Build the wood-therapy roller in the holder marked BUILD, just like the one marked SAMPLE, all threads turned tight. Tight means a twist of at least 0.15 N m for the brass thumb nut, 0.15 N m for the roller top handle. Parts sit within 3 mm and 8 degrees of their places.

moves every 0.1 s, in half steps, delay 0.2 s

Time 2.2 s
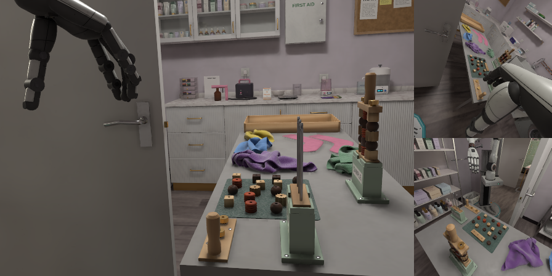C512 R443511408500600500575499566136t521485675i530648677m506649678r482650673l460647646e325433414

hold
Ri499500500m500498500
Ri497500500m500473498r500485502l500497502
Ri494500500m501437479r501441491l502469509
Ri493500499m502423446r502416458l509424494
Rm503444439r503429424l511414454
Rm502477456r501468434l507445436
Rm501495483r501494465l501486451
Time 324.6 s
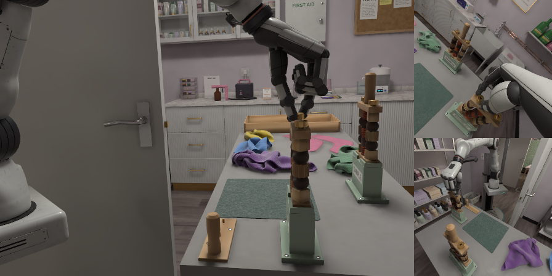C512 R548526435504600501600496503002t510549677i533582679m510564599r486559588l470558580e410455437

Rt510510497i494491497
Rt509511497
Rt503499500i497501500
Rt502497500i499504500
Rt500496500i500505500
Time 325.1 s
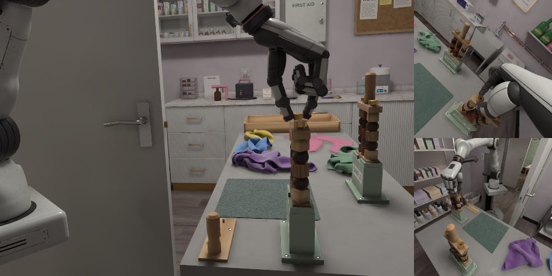C512 R548527435504600501600496503009t520545677i523586679m510564599r486559588l470558580e410455437

R498498500t496497499i504503499
Rt489501500i511499500
Rt484506500i515494500
Rt485509500i513491500
Rt493509499i506491499
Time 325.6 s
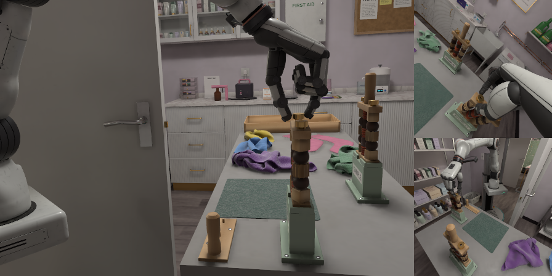C512 R548527435504600501600496503014t513542677i530589678m510564599r486559588l470558580e410455437

Rt503510499i499490498
Rt509511499i495489497
Rt510507500i494492498
Rt509505500
Rt510505499
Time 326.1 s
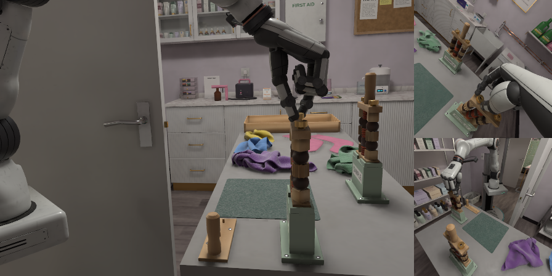C512 R548527435504600501600496503000t506553677i538578678m510564599r486559588l470558580e410455437

Rt510505499i495493497
Rt511506498i494493496
Rt512507498i493493497
Rt512508497i493492496
Rt512509497i493491497
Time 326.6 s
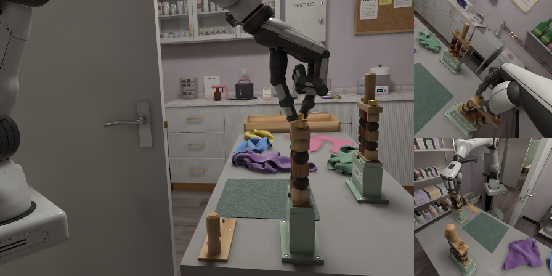C512 R548527435504600501600496503003t510549677i532583678m510564599r486559588l470558580e410455437

Rt511511497
Rt505500500i496501500
Rt502498500i499502500
Rt501496499i500504499
Rt498497499i502503499
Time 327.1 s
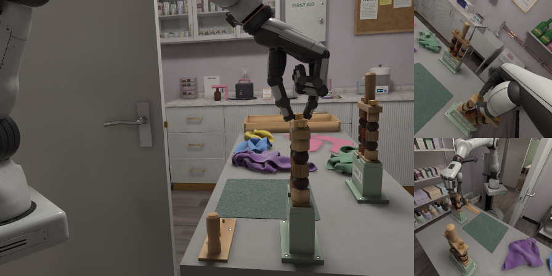C512 R548527435504600501600496503010t520544677i522587679m510564599r486559588l470558580e410455437

Rt492499500i508501500
Rt485504500i513496500
Rt484508500i515492500
Rt490509500i509492500
Rt499510500i502491499
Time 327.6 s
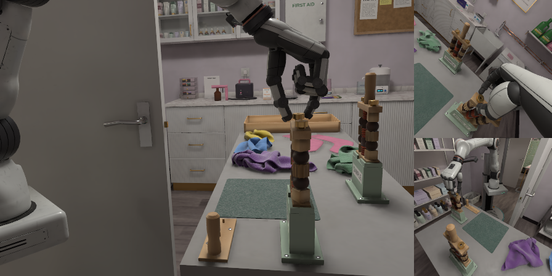C512 R548527435504600501600496503011t509543677i533587678m510564599r486559588l470558580e410455437

Rt507511499i496489498
Rt510511499i494489497
Rt510506500i495492498
Rt510505499i495493497
Ri495493497
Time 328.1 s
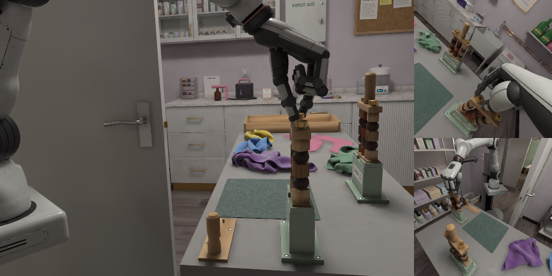C512 R548527435504600501600496503000t506553677i537579679m510564599r486559588l470558580e410455437

Rt511505498i494493496
Rt512506498i493493497
Rt513507497i493492496
Rt513509497i494491496
Rt511511497i495491497
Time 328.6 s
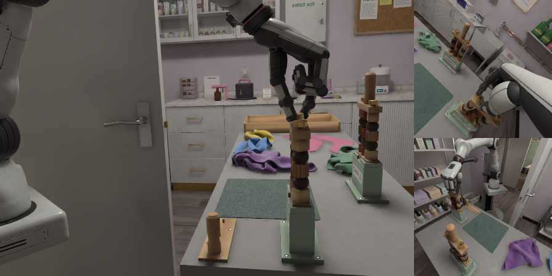C512 R548527435504600501600496503005t512547677i530583679m510564599r486559588l470558580e410455437

hold
Rt502499500i497502500
Rt501496500i499504500
Rt499496500i500505500
Rt495498500i506502500
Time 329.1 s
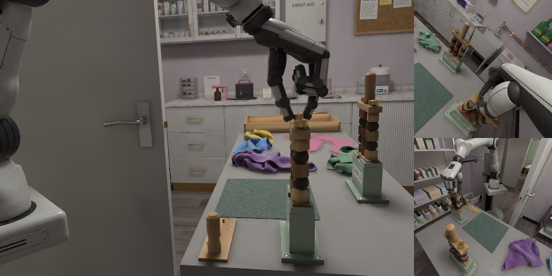C512 R548527435504600501600496503010t520544677i522587679m510564599r486559588l470558580e410455437

Rt488502500i512498500
Rt484507500i515493500
Rt486508499i512492499
Rt495509499i505492499
Rt504510499i498490498
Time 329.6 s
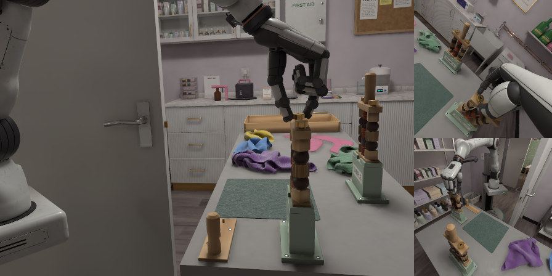C512 R548527435504600501600496503008t506545677i537586679m510564599r486559588l470558580e410455437

Rt509511499i494489497
Rt510507500i494492498
Rt509505500
Rt510505499i495493497
Rt510505499i494493497
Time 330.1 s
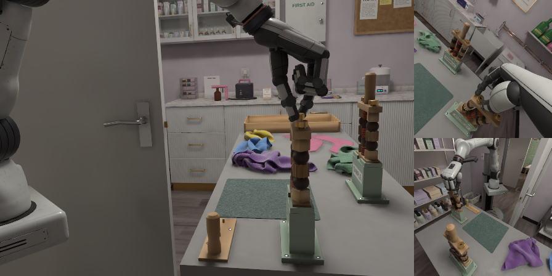C512 R548526435504600501600496503000t506553677i536580678m510564599r486559588l470558580e410455437

Rt511506498i493493497
Rt512507497i494492496
Rt512509497i494491496
Rt511510497i495491497
Ri496490497
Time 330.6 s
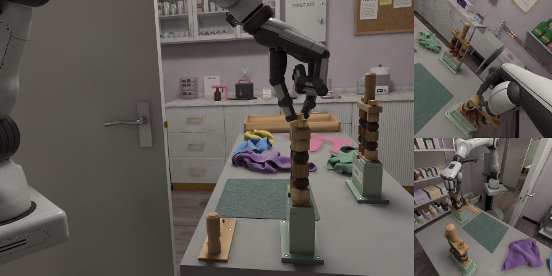C512 R548527435504600501600496503006t514547677i529584679m510564599r486559588l470558580e410455437

Rt504500500i497501500
Rt502497499i498503499
Rt501496499i499504499
Rt497497499i503503499
Rt490500500i509500500
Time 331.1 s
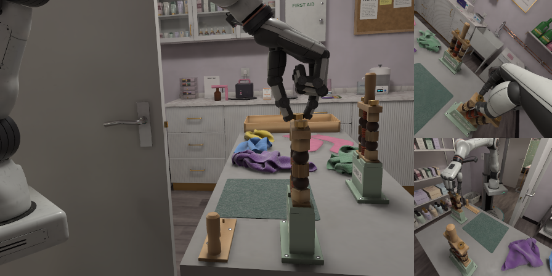C512 R548527435504600501600496503011t521544677i522588678m510564599r486559588l470558580e410455437

Rt485505500i515495500
Rt485508500i514492500
Rt492509500i508491500
Rt500510500i500491499
Rt507511499i495489498
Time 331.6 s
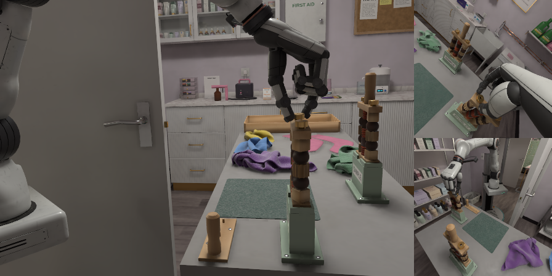C512 R548527435504600501600496503006t504547677i539584678m510564599r486559588l470558580e410455437

Rt509510499i494489497
Rt509505500i495493498
Rt510504499i495493497
Rt511505499i495494497
Rt511506498i494493496
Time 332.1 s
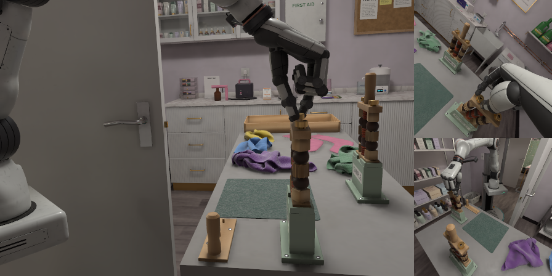C512 R548526435504600501600496503000t506553677i536579679m510564599r486559588l470558580e410455437

Rt512507498i494493497
Rt512507497i493492496
Rt512509497i494491497
Rt511510497i495490497
Ri497490497
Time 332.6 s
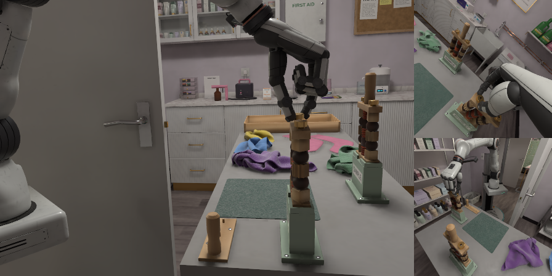C512 R548527435504600501600496503007t515546677i528584678m510564599r486559588l470558580e410455437

Rt503498500i498502500
Rt501496499i499505499
Rt498496500i501504500
Rt493498500i507502500
Rt487503500i513497500
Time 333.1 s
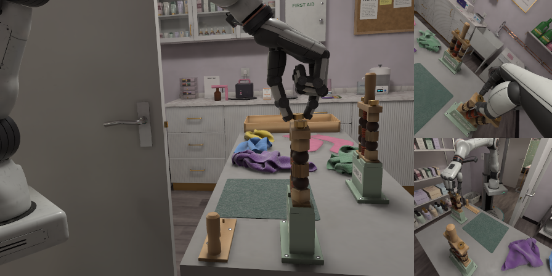C512 R548527435504600501600496503013t521543677i522589678m510564599r486559588l470558580e410455437

Rt484508500i515493500
Rt488509500i510491500
Rt497510500i503491499
Rt506511499i497490498
Rt509511499i494489497
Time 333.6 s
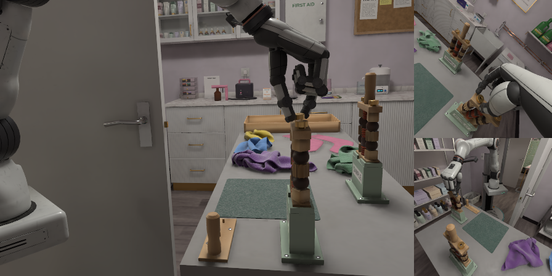C512 R548527435504600501600496503003t503548677i539582679m510564599r486559588l470558580e410455437

Rt510506500i495492498
Rt509505499i495492497
Rt510505499i495493497
Rt511505498i494493496
Rt512506498i493493497
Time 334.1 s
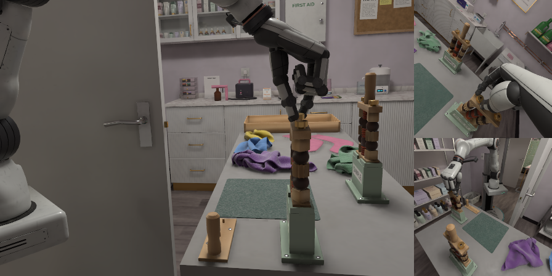C512 R548526435504600501600496503000t507552677i536580679m510564599r486559588l470558580e410455437

Rt513507497i493493496
Rt513509497i494492496
Rt511511497i495491497
hold
Rt502499500i497501500
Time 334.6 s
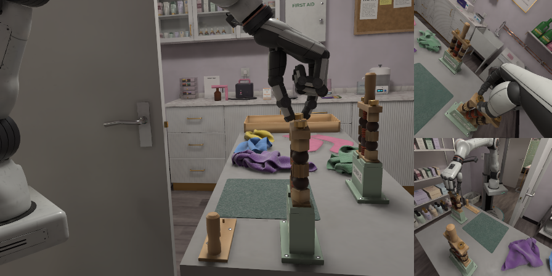C512 R548527435504600500600496503008t518546677i526585678m510564599r486559588l470558580e410455437

Rt501496500i499504500
Rt500495499
Rt496497500i504503500
R498500500t489501500i511499500
Rt484506500i515495500
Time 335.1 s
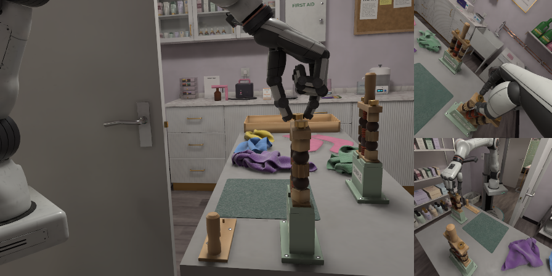C512 R548527435504600501600496503014t521542677i522589679m510564599r486559588l470558580e410455437

Rt486509500i514492500
Rt493509499i506491499
Rt503510499i499490498
Rt508511499i494489497
Rt510507500
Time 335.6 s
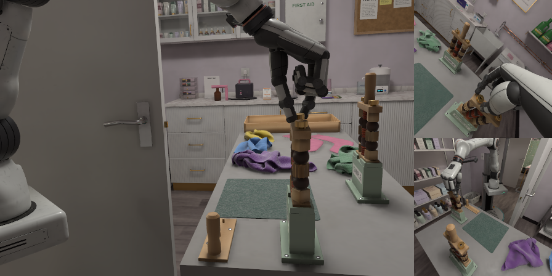C512 R548527435504600501600496503001t503550677i540581678m510564599r486559588l470558580e410455437

Rt509506500i495493498
Rt510505499i495493497
R496498500t510506499i494493497
Rt511506498i494493497
Rt511507497i493492496
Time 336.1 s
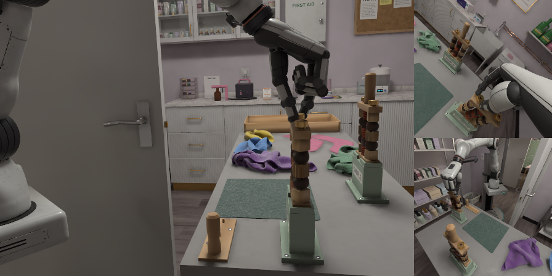C512 R548527435504600501600496503000t508551677i535581679m510564599r486559588l470558580e410455437

Rt512508497i493492496
Rt511509497i494491496
Rt510511497i496490497
Rt504500500i496500500
Rt502498500i498503500
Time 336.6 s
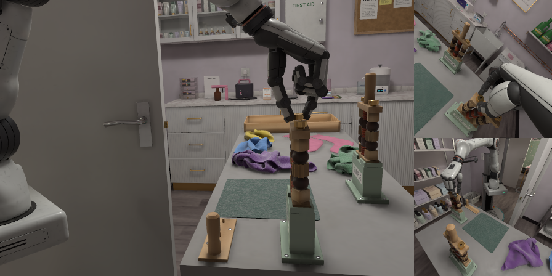C512 R548527435504600501600496503008t518545677i524585678m510564599r486559588l470558580e410455437

Rt501495500i500504500
Rt499496499i503503499
Rt492499500i508501500
Rt486504500i514496500
Rt484509500i515492500
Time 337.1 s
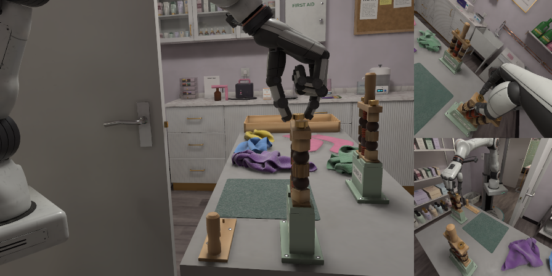C512 R548527435504600501600496503015t520541677i524590678m510564599r486559588l470558580e410455437

Rt490509500i510491500
Rt499510499i501491499
Rt506511499i495490498
Rt509511499i493489497
Rt509506500i495492498
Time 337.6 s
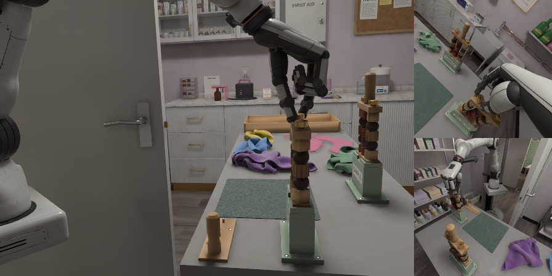C512 R548527435504600501600496503000t504552677i539579678m510564599r486559588l470558580e410455437

Rt510505499i496493497
Rt510505499i495493497
Rt511505498i494493496
Rt511506498i493493497
Rt512507497i493492496
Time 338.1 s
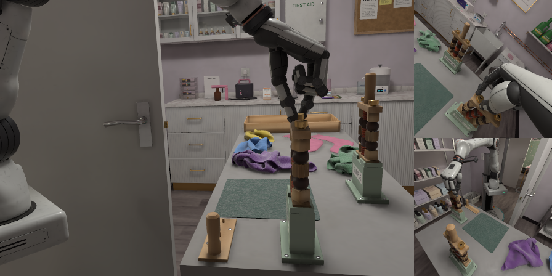C512 R548527435504600501600496503001t509551677i535581679m510564599r486559588l470558580e410455437

Rt512509497i494491496
Rt511510497i495490497
Ri497490497
Rt503499500i497501500
Rt501496499i499504499
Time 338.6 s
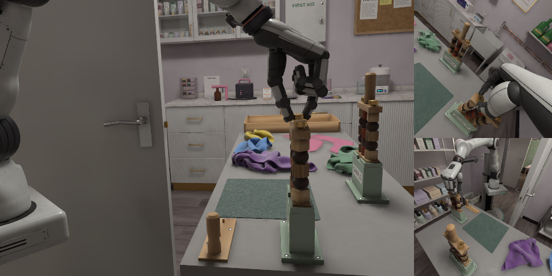C512 R548527435504600501600496503008t519545677i524586679m510564599r486559588l470558580e410455437

Rt499496499i500504499
Rt495498500i506502500
R498498500t488502500i512498500
Rt484507500i515493500
Rt486509500i512492500
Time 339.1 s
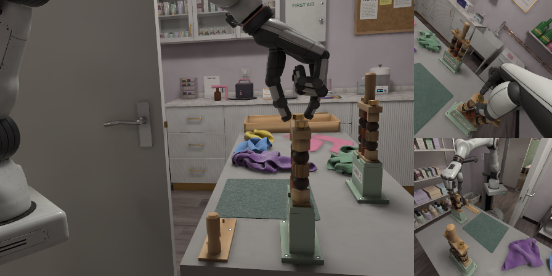C512 R548527435504600501600496503015t518541677i526590678m510564599r486559588l470558580e410455437

Rt495509500i505492499
Rt504510499i498490498
Rt509511499i494488497
Rt510507500i495492498
Rt509505500i495493498
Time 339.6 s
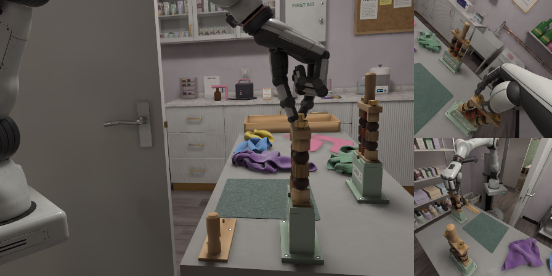C512 R548527435504600501600496503000t505553677i538579678m510564599r486559588l470558580e410455437

Rt510505499i495493497
Rt510505498i494493497
Rt512506498i494493497
Rt512507498i493493497
Rt512508497i493492496
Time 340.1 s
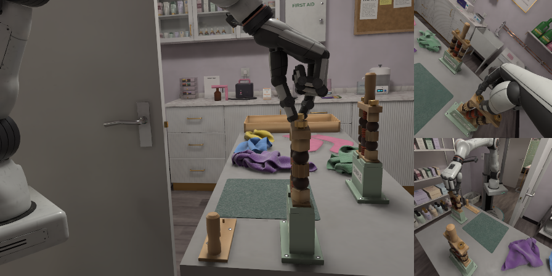C512 R548527435504600501600496503002t509549677i533581679m510564599r486559588l470558580e410455437

Rt512510497i494491496
Rt510511496i496490496
Rt503500500i497501500
Rt501497500i499503500
Rt500496500i500505500
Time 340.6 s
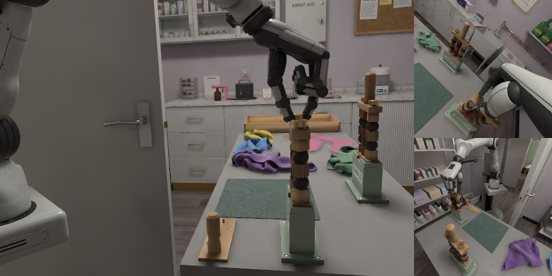C512 R548527435504600501600496503009t521545677i522586678m510564599r486559588l470558580e410455437

Rt497497500i503503500
Rt490500500i509500500
Rt485505500i514495500
Rt485509500i515492500
Rt492509499i508492499
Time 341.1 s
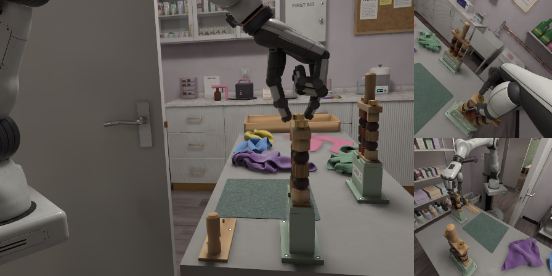C512 R548527435504600501600496503014t514542677i529589679m510564599r486559588l470558580e410455437

Rt500510499i500491498
Rt507511499i494489498
Rt509510499i494489497
Rt509506500i495492498
Rt510505499
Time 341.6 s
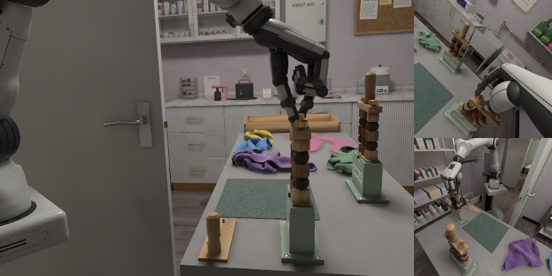C512 R548527435504600501600496503000t505553677i537579679m510564599r486559588l470558580e410455437

Rt511505499i495493497
Rt512506498i494493496
Rt512507498i493493496
Rt512508497i493492496
Rt512509497i494491497
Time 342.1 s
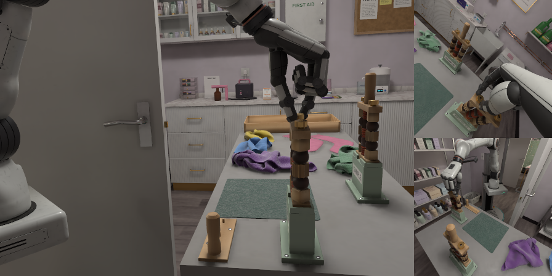C512 R548527435504600501600496503003t511549677i532583679m510564599r486559588l470558580e410455437

Ri495490497
Rt508511497
Rt502498500i497502500
Rt501495500i499505500
Rt499496500i501505500
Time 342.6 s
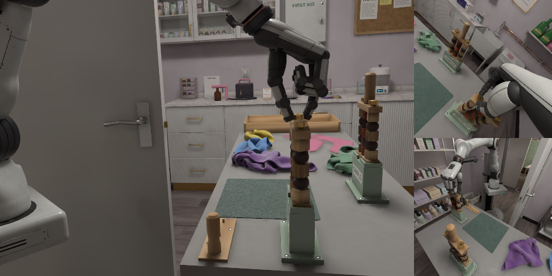C512 R548527435504600501600496503008t521545677i522586679m510564599r486559588l470558580e410455437

Rt493498499i507502499
Rt487503500i513497500
Rt484508500i515493500
Rt488509500i511491500
Rt497510499i503491499
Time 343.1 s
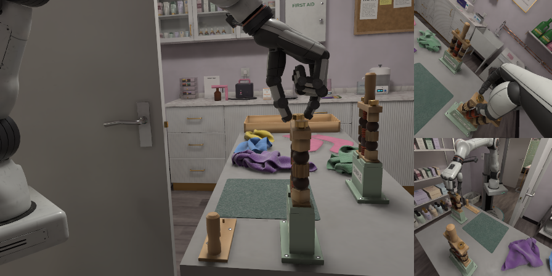C512 R548527435504600501600496503012t511543677i532588679m510564599r486559588l470558580e410455437

Rt505511499i496490498
Rt509511499i494489497
Rt509506500i495492498
Rt510505500
Rt510505499i495493497
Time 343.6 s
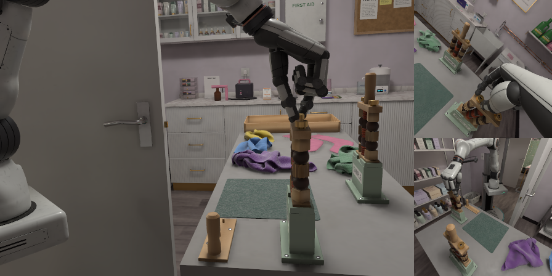C512 R548527435504600501600496503000t505553677i537579678m510564599r486559588l470558580e410455437

Rt511505498i494493496
Rt511506497i493493496
Rt512507497i493492496
Rt512509497i494491496
Rt511510497i495491497
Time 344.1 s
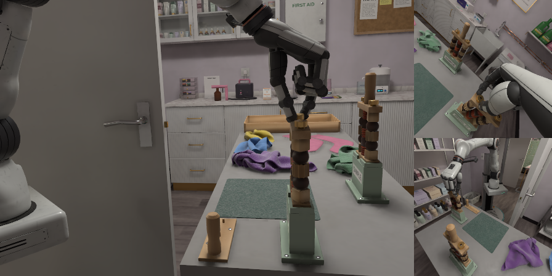C512 R548527435504600501600496503005t513547677i529584678m510564599r486559588l470558580e410455437

Rt510511497i497490497
Rt504499500i497501500
Rt502496500i499504500
Rt500496500i500504500
Rt496498500i504503500
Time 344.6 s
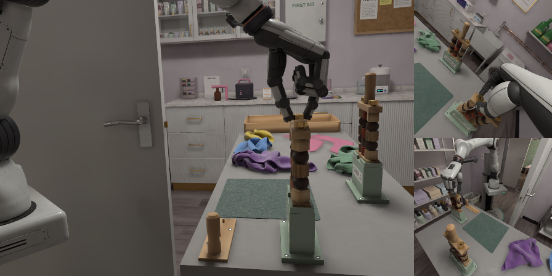C512 R548527435504600500600496503010t521544677i522587679m510564599r486559588l470558580e410455437

Rt489501500i510499500
Rt484506500i515494500
Rt485509500i513492500
Rt493509499i506491499
Rt503510499i499490498
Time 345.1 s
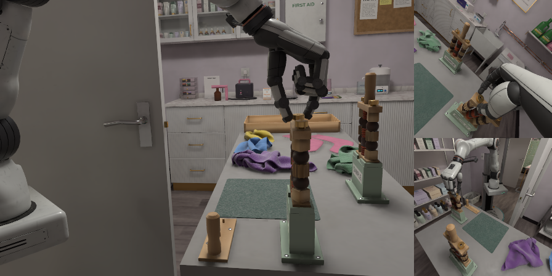C512 R548527435504600501600496503010t507544677i536586679m510564599r486559588l470558580e410455437

Rt509511499i495489497
Rt510507500i494492498
hold
Rt509505499
Rt510505499i495493497
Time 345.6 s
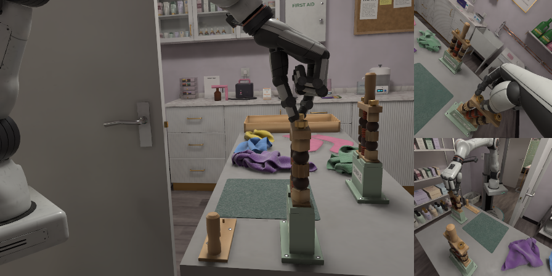C512 R548527435504600501600496503000t506553677i536580679m510564599r486559588l470558580e410455437

Rt512505498i494493496
Rt512506497i493493496
Rt512508497i493492496
Rt512509497i494491497
Rt511511497i496490497
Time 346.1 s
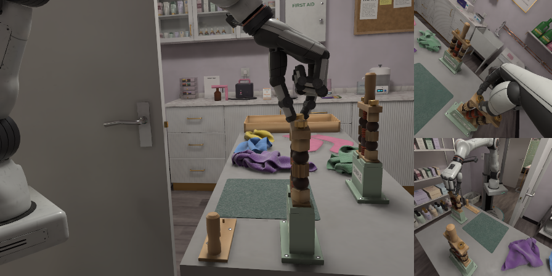C512 R548527435504600501600496503007t514546677i528584678m510564599r486559588l470558580e410455437

Rt505500500i497501500
Rt501498500i498502500
Rt500495500i499504500
Rt498497499i502503499
Rt492499500i508501500
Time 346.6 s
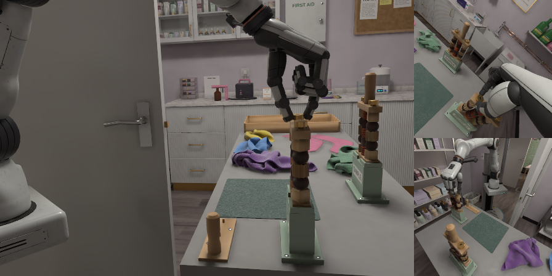C512 R548527435504600501600496503011t520544677i522588679m510564599r486559588l470558580e410455437

Rt486504500i514496500
Rt484508500i515492500
Rt490509499i509491499
Rt499510500i502491499
Rt507511499i496490498
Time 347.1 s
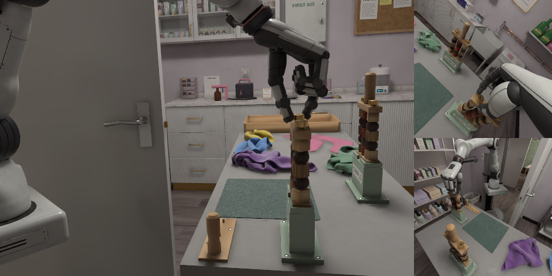C512 R548527435504600501600496503007t505546677i538584678m510564599r486559588l470558580e410455437

Rt509511499i494489497
Rt509506500i494492498
Rt510505499i495493497
Ri495493497
Rt511505498i494493496
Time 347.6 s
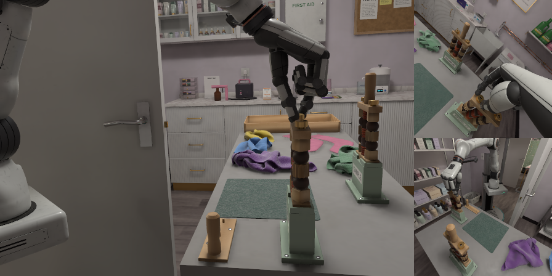C512 R548527435504600501600496503000t506553677i536580679m510564599r486559588l470558580e410455437

Rt512506498i493493497
Rt513507497i493492496
Rt512509497i494491497
Rt510511497i495491497
Rt508512497i497490497
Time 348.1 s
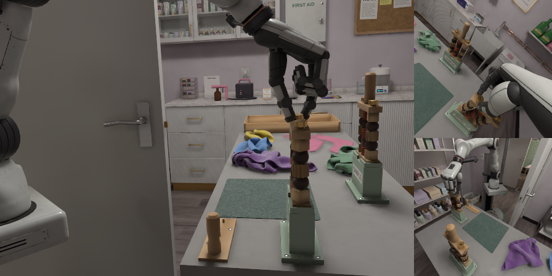C512 R548527435504600501600496503007t515546677i528584678m510564599r486559588l470558580e410455437

Rt502499500i497502500
Rt501496500i499504500
Rt499496500i500505500
Rt495497499i506502499
R498500500t488502500i512498500
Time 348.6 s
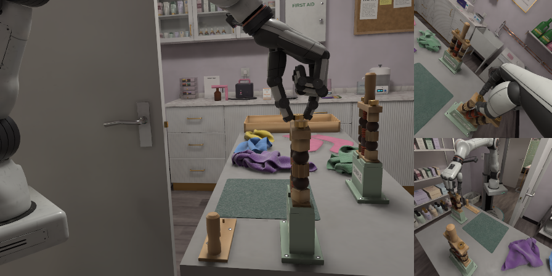C512 R548527435504600501600496503013t521542677i522589679m510564599r486559588l470558580e410455437

Rt484507500i515493500
Rt486509500i512492500
Rt495509499i505491499
Rt504510499i498490498
Rt509511499i494489497
